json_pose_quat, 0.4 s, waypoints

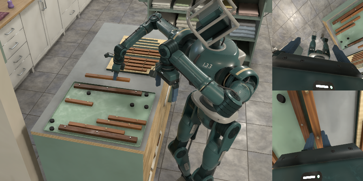R 333 -527 80, 15 -13 -98, -67 -75 -1, 25. L 398 123 446, 0 0 -100, 0 -100 0, 110. Base. Camera 1015 972 1297, -38 -68 -63, -87 49 -1
{"right": {"position": [0.333, -0.527, 0.080], "rotation": [0.033, 0.930, -0.354, 0.094], "gripper": 0.025}, "left": {"position": [0.398, 0.123, 0.446], "rotation": [0.000, 1.000, 0.001, 0.000], "gripper": 0.110}, "base": [0.000, 0.000, 0.000]}

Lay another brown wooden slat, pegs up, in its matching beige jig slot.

{"right": {"position": [0.205, -0.607, 0.081], "rotation": [0.035, 0.928, -0.360, 0.091], "gripper": 0.000}, "left": {"rotation": [0.000, 1.000, 0.000, 0.000]}}
